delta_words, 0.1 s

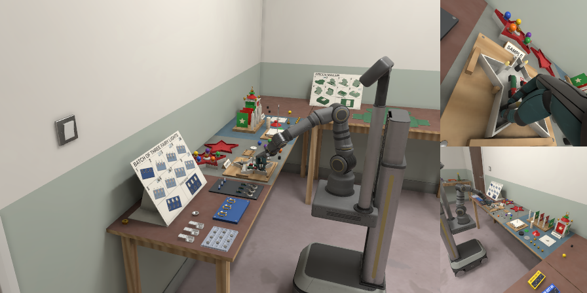R 212 826 1769, 0 100 0, -63 0 77, 4, tips 13 28 105, 13 52 106, 6 38 53. Base. Camera 1640, 0 37 93, 100 1 0

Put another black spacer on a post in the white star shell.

R right 0 open 1t499498500i499501500m500500500
